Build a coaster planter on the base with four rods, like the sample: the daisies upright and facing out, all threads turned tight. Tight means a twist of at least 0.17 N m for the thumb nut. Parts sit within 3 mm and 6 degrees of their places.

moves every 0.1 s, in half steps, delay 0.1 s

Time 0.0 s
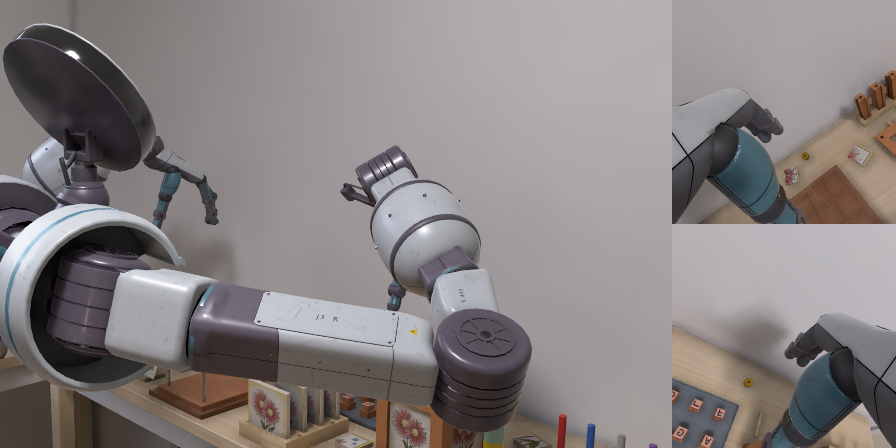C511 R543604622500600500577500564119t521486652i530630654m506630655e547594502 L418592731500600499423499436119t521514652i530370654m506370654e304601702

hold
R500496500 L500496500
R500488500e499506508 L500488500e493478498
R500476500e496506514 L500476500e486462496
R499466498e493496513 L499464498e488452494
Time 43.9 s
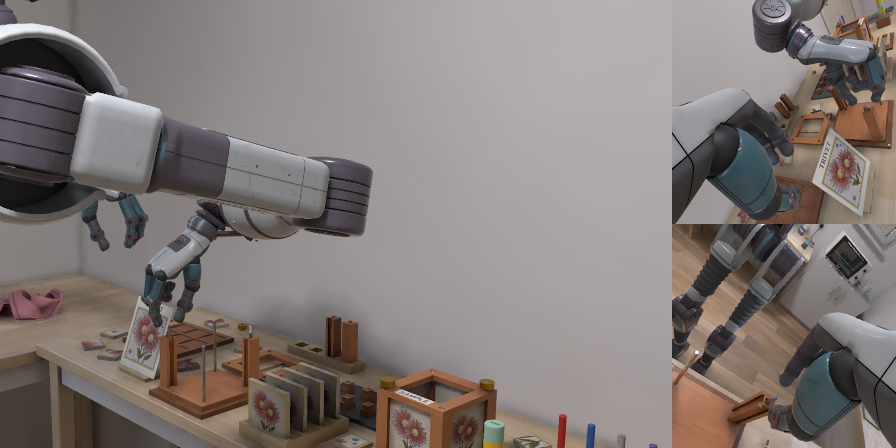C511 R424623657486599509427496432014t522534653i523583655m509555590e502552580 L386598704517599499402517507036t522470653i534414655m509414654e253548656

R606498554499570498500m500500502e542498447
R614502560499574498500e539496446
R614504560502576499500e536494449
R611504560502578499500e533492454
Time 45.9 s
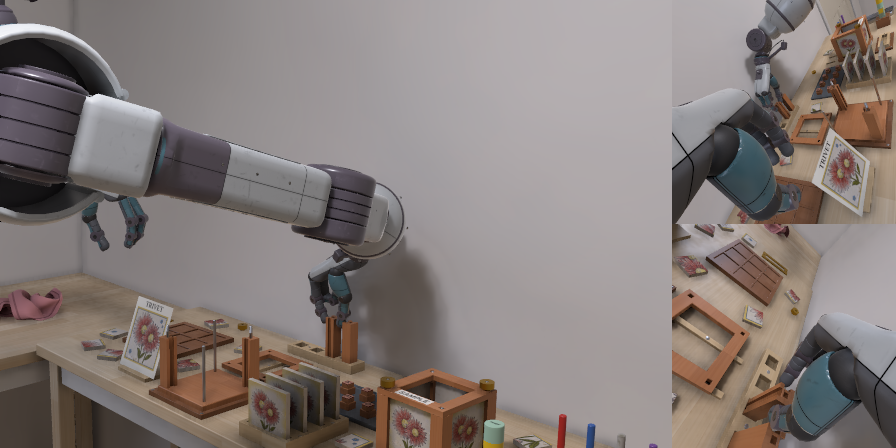C511 R503639706509599509430500571014t522534653i523582655m509554593e502556578 L386598704517599499402517507036t522470653i534414655m509414654e253548656

Ri500498500
Rt500504500i501495500
hold
Ri501495500
Rt500500501i500497500
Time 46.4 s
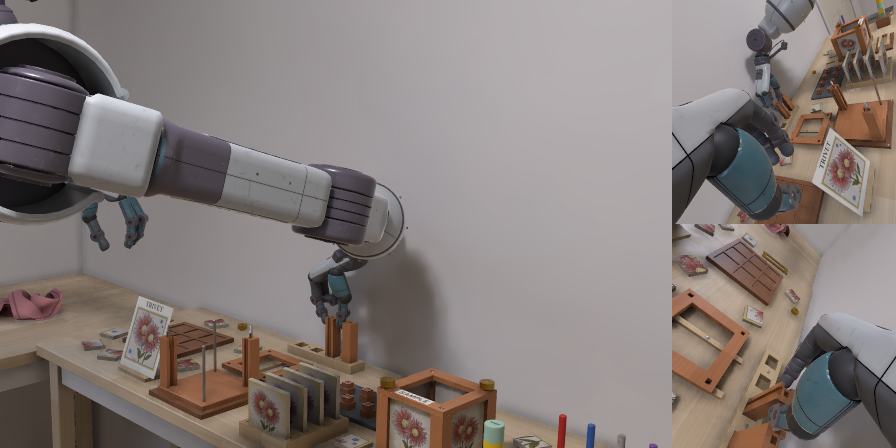C511 R503639706509599509430500571010t522536653i524579655m509555593e502556578 L386598704517599499402517507036t522470653i534414655m509414654e253548657

Rt500510498i501488497m500500498
Rt502520494i503480493m500499496
Rt502521493i503481493
R500496500t502518495i503484495m500500496
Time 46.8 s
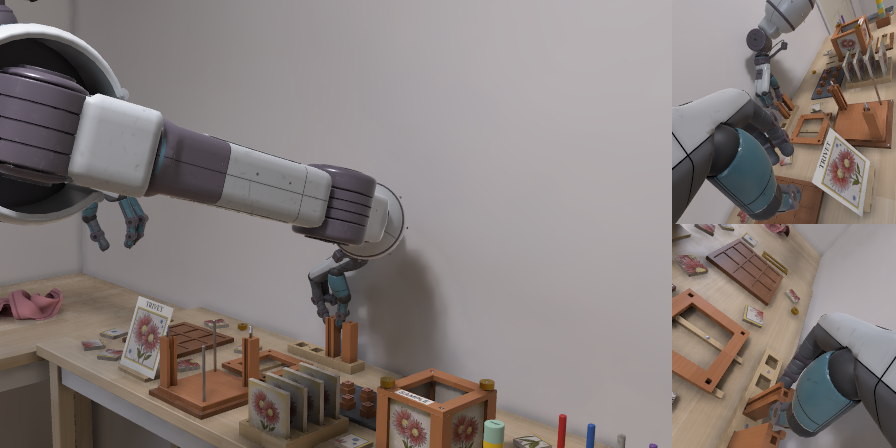C511 R503639706509599509430500571006t521538653i524575655m509554591e502556578 L386598704517599499402517507036t522470653i534414655m509414654e253548657

R500476500t501510497i501490497m500500496
R499452498t501510498i501491498m500500496
R489426493500496500500t501509498m500500496e526454485
R472414484498488501500t501510498m500500496e531448481
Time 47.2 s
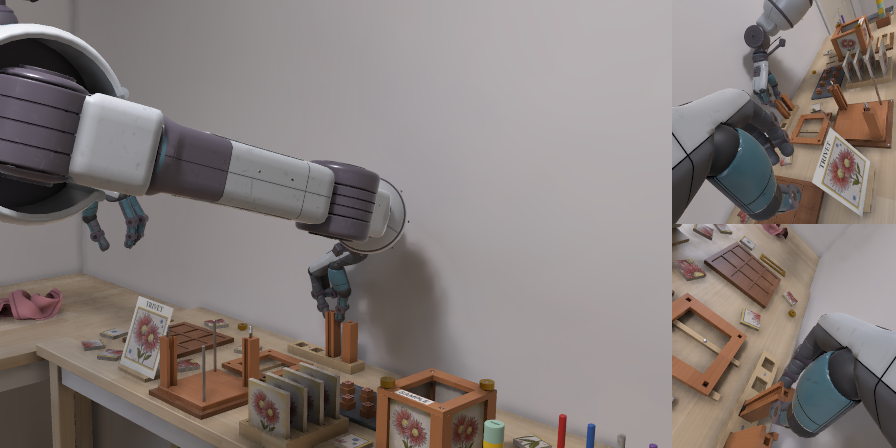C511 R503634706510599509430500571006t521538653i524575655m509554586e504554577 L386598704517599499402517507036t522470653i534414655m509414654e253548656

R444412471500476500500t501509498i501491497m500500496e531452475
R418422458500464500500m500500496e529462472
R405424450498458501500m500501497e523466477
R401430448498456501500e516472485
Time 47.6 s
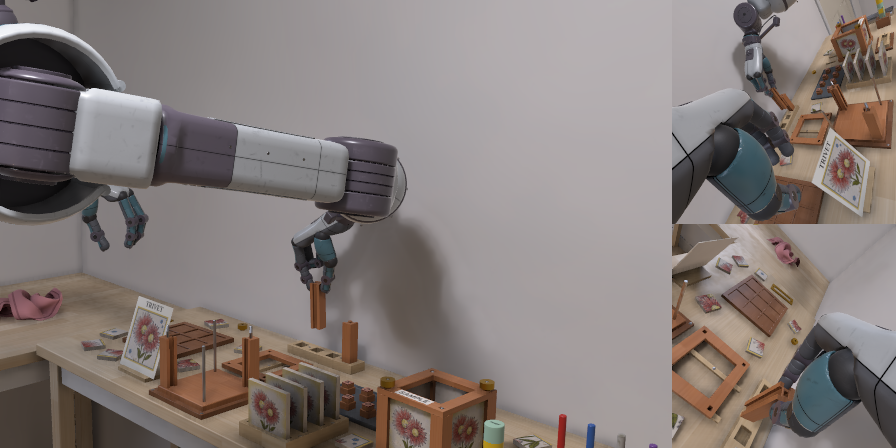C511 R492617700509599511419500559006t521538653i524575655m509554581e511543572 L386598704517599499402517507036t522470653i534414655m509414654e253548657

R398438448498446501500t502511497i502490497m500501499e504480499
R396446449497434502500t502513496i502488496m500501499e491486517
R403464454497422502500e476498537
R412482462497416502500t502514496i502487496e462504553
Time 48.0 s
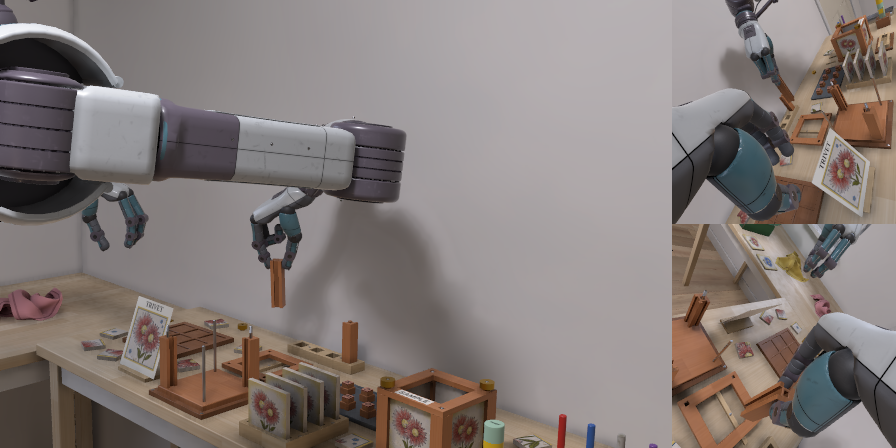C511 R471603689504599514403501523007t521538653i524575655m509556579e513538571 L386598704517599499402517507036t522470653i534414655m509414654e253548657

R420494466497414502500t502516496i502485496e453504563
R424498468496414501500t502517495i502483495e445500566
R426498471496416501500e442496566
R433504474497424500500t502515496i503484495e444496562
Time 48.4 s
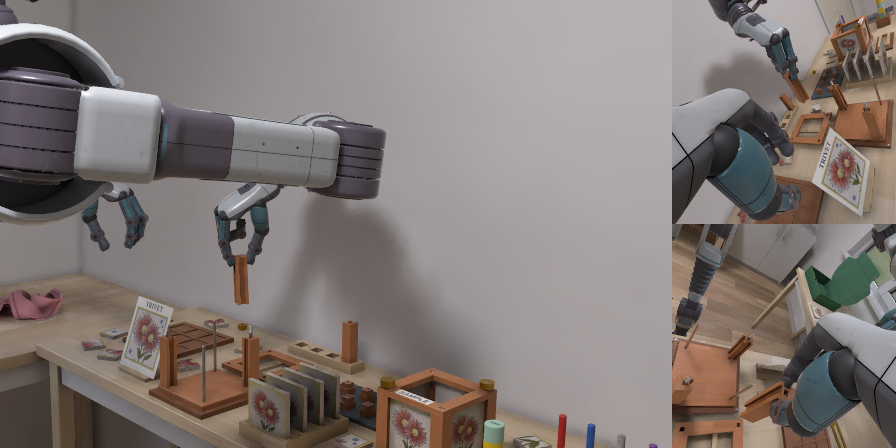C511 R453600681495599513407500463006t521539653i524576655m509556579e505539581 L386598704517599499402517507036t522470653i534414655m509414654e253548657

R454520483497448500500t502513496i502486495
R475532491497472500500t502512497i502488496
R492528496497488500500t502511497
Rt501508498i501492498
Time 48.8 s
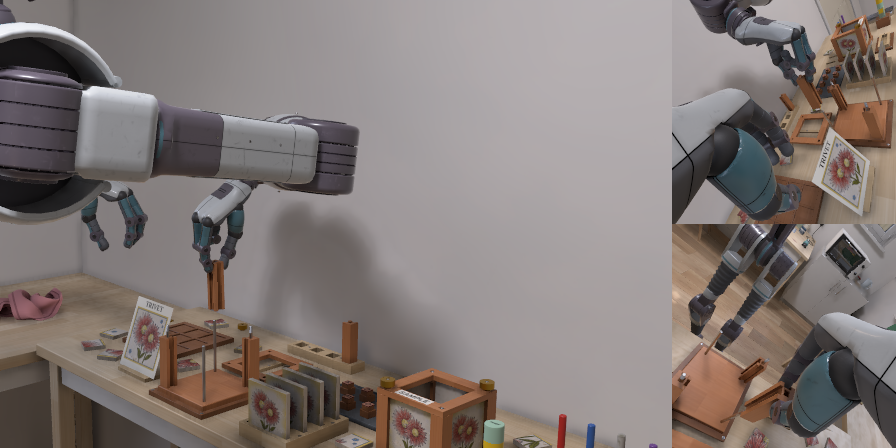C511 R443604677490599509429500430007t521539653i524575655m509556579e496540590 L386598704517599499402517507036t522470653i534414655m509414654e253548657

Rt501505499i501495499
Rt501506499m500500501
hold
Rt501506499
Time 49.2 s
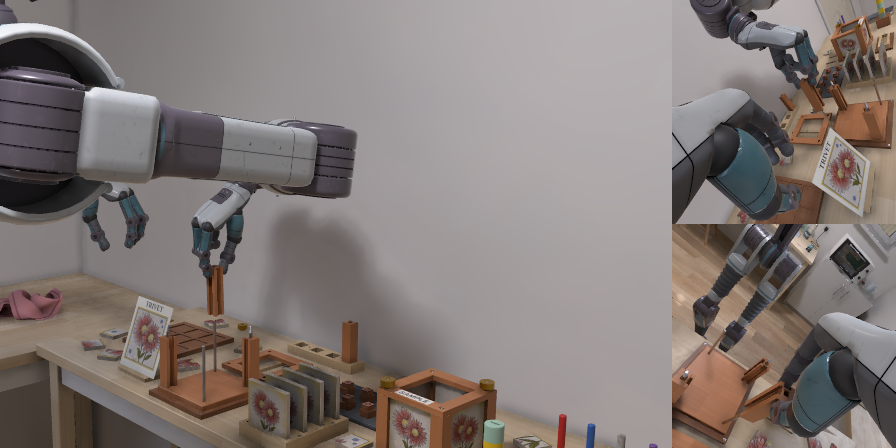C511 R443605676490599509430499428008t521538653i524576655m509556579e496540591 L386598704517599499402517507036t522470653i534414655m509414654e253548657

R500504500498504501500t501505499m500499502
R501512502495510504500
R500516503495510504500i500495499m500499502
R500514503497506502500m500500502
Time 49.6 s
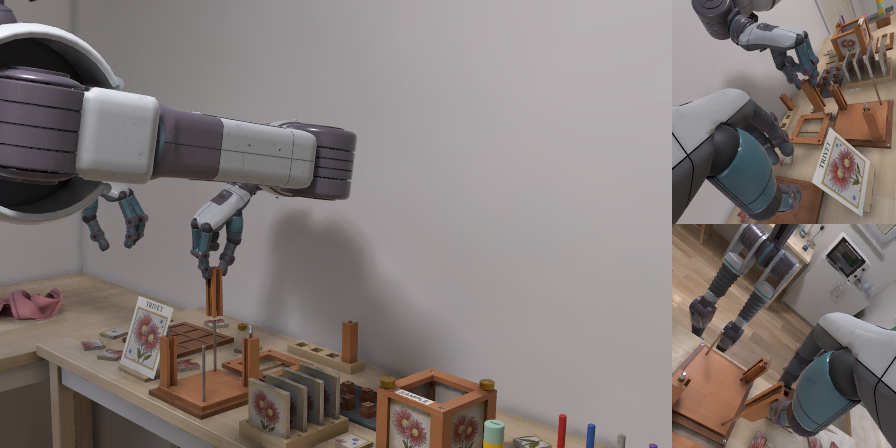C511 R442606676490599507428497431007t521538653i524576655m509555581e496542590 L386598704517599499402517507036t522470653i534414655m509414654e253548657

R500512500498504501500t501504499
R499512498500502500500i501496499m500500502
R500510500m500500502
hold
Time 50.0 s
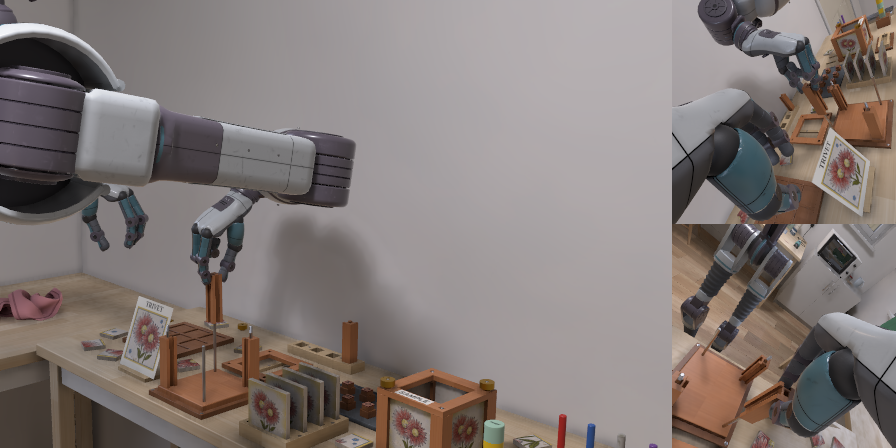C511 R442609677489599506425496434007t522538653i523576655m509555583e495544590 L386598704517599499402517507036t522470653i534414655m509414654e253548657

Rm500500502
hold
hold
R502516499
R502532499500500503500e497514500
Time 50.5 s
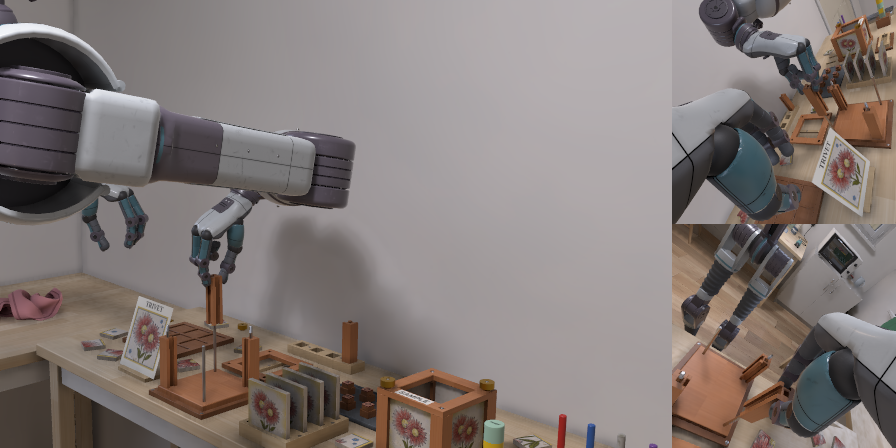C511 R442610677489599506426496433007t522538653i524577655m509555585e495544590 L386598704517599499402517507036t522470653i534414655m509414654e253548657

R500544500e496520501
R501546502e493522501
R500552500e490526500
R500552500e490524500
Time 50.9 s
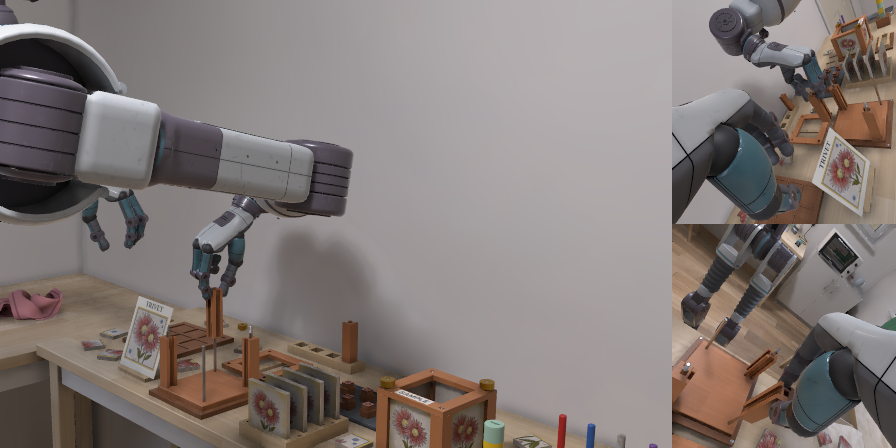C511 R443618677487599506426495433007t522538653i524577655m509555585e494548591 L386598704517599499402517507036t522470653i534414655m509414654e253548657

R500552500
R500550500
R498544501m500500499
R500536500t501505499i500495499
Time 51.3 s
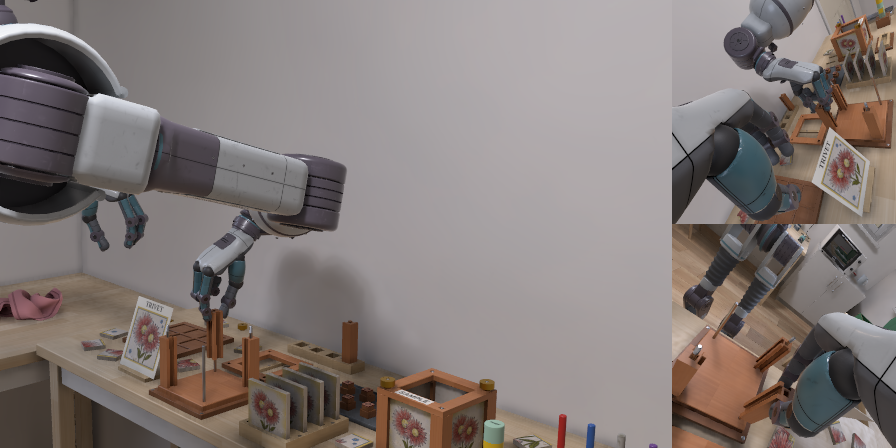C511 R443629677487599506426495433007t522538653i524576655m509555585e491554591 L386598704517599499402517507036t522470653i534414655m509414654e253548657

R500528500t501504499
R500518500i500496499
R500508500
hold
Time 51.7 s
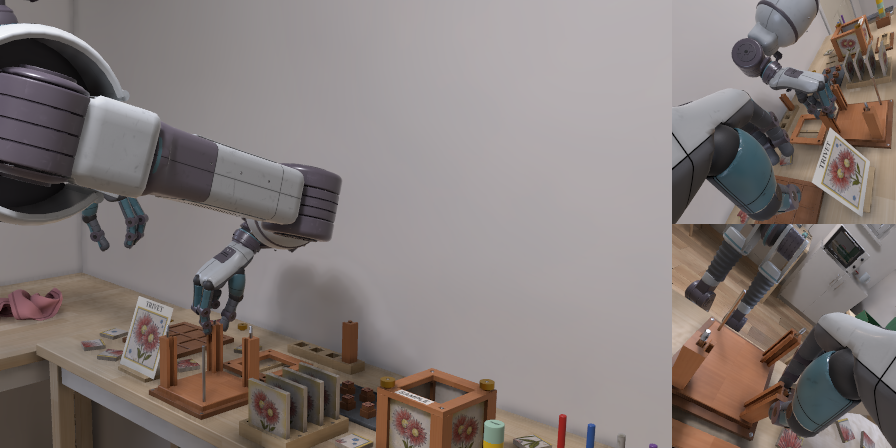C511 R443636677487599506426495433007t522537653i523576655m509555584e489558591 L386598704517599499402517507036t522470653i534414655m509414654e253548657

Rm500500501
hold
Rt500503499i500497499
Rt500501500i500499500m500500499
Rt500499500i500501500m500500499
hold
Rt500499500i500501500
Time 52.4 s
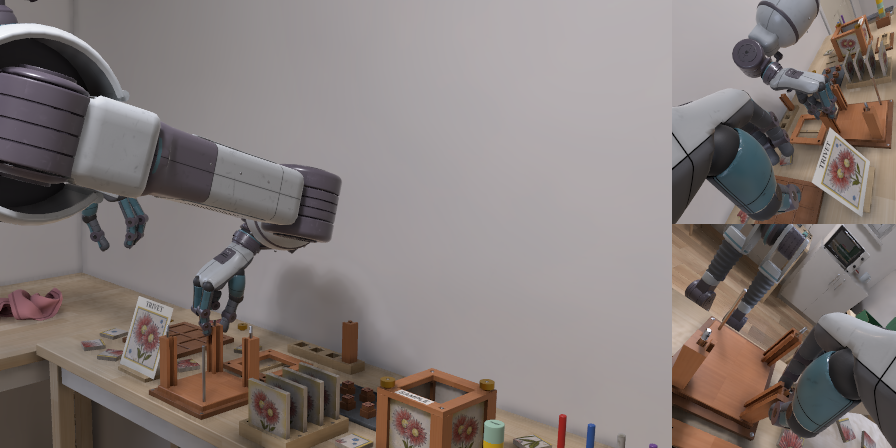C511 R443636677488599506426495433009t522536653i523578656m509555584e489558591 L386598704517599499402517507036t522470653i534414655m509414654e253548657

Rt500499500i500501500
Rt500497500i499503500
Rt500496500i499506499m500500502
Ri499505499m500500503
Rt500499500i500502500m500501504
R500498500t500501500m500501504
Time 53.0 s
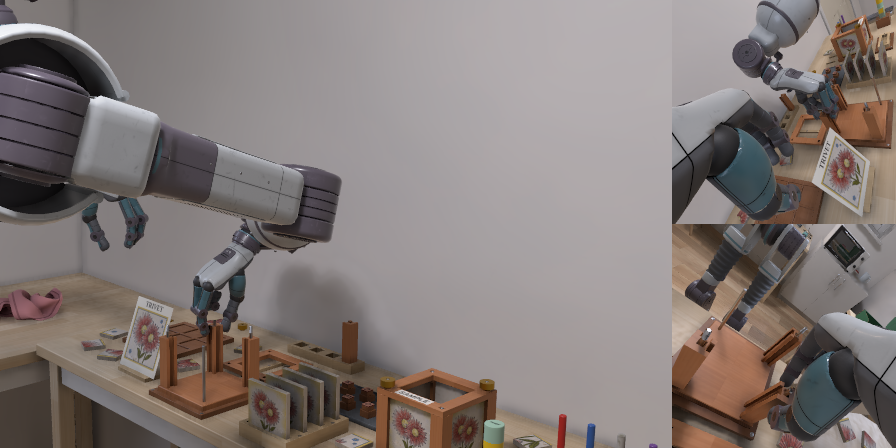C511 R443636677488599506426495433016t521532653i523583655m509555586e489558591 L386598704517599499402517507036t522470653i534414655m509414654e253548657

R500478500i500499500m500500503e507482499
R500454500m500500503e514470499
R506430501500504500500e521462494
R513424500500512500500m499500502e529464485
